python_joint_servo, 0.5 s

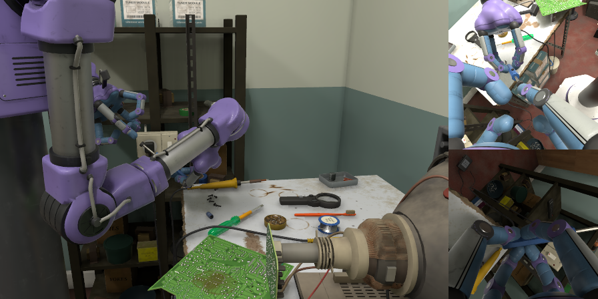R joints -7 -7 115 87 -130 -1, 424 -38 854, 3 72 -69, 52 58 63, 17, tips 0 -19 176, 15 -8 173, -3 18 175, -17 8 174. L joints -16 16 137 102 -114 98, 359 80 962, 11 -77 -62, -86 -39 33, 14, tips 0 0 178, 34 0 132, 0 -34 132, -34 0 132. Camera -247 -779 1233, 73 62 -30, 65 -76 0
right.servo_j([-0.117, -0.120, 2.011, 1.523, -2.264, -0.013])
right.gripper.move(0.017)
right.move_thumb(0.000, -0.019, 0.176)
right.move_index(0.015, -0.008, 0.173)
right.move_middle(-0.003, 0.018, 0.175)
right.move_ring(-0.017, 0.008, 0.174)
left.servo_j([-0.275, 0.273, 2.384, 1.778, -1.992, 1.710])
left.gripper.move(0.014)
left.move_thumb(0.000, 0.000, 0.178)
left.move_index(0.034, 0.000, 0.132)
left.move_middle(0.000, -0.034, 0.132)
left.move_ring(-0.034, 0.000, 0.132)

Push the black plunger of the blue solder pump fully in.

right.servo_j([-0.119, -0.125, 2.016, 1.523, -2.270, -0.009])
right.gripper.move(0.002)
right.move_thumb(-0.004, 0.006, 0.158)
right.move_index(-0.007, 0.018, 0.158)
right.move_middle(0.017, -0.011, 0.153)
right.move_ring(0.006, -0.018, 0.157)
left.servo_j([-0.269, 0.016, 2.316, 1.683, -2.180, 1.670])
left.gripper.move(0.015)
